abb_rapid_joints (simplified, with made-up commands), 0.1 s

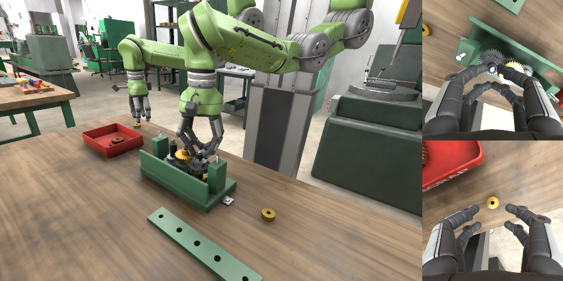R joints 35 -33 70 62 138 123 -147, 364 -396 888, 0 0 -100, -36 -93 0, 45, tips 18 -31 146, 18 31 146, -18 30 146, -18 -30 147. L joints -22 -8 65 47 133 130 -91, 493 30 941, 0 0 -100, 41 -91 0, 14, tips 18 14 147, 18 -16 147, -18 -8 144, -18 5 144. Torso joints 797. Base. Camera 832 311 1176, -72 -54 -44, -61 79 3
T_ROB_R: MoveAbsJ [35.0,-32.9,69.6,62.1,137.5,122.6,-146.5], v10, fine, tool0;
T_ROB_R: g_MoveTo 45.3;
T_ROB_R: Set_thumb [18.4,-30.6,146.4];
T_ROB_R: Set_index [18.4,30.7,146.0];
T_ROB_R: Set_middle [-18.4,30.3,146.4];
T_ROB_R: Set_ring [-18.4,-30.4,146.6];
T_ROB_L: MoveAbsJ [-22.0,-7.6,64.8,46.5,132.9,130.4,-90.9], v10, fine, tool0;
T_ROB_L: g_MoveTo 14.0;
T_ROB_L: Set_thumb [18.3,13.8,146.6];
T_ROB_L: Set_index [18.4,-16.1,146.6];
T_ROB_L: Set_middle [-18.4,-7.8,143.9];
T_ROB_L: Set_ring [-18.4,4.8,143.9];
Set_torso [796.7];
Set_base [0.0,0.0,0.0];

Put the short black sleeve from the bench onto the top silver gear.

T_ROB_R: g_MoveTo 45.5;
T_ROB_R: Set_thumb [18.6,-29.9,146.4];
T_ROB_R: Set_index [18.4,30.9,146.0];
T_ROB_R: Set_middle [-18.4,29.6,146.4];
T_ROB_R: Set_ring [-18.4,-30.5,146.6];
T_ROB_L: MoveAbsJ [-22.0,-7.6,63.7,47.0,133.7,129.1,-90.0], v50, fine, tool0;
T_ROB_L: g_MoveTo 0.0;
T_ROB_L: Set_thumb [18.3,6.1,143.3];
T_ROB_L: Set_index [18.4,-3.3,141.8];
T_ROB_L: Set_middle [-18.4,-3.4,142.0];
T_ROB_L: Set_ring [-18.4,1.7,142.9];
Set_base [-0.1,0.0,0.0];
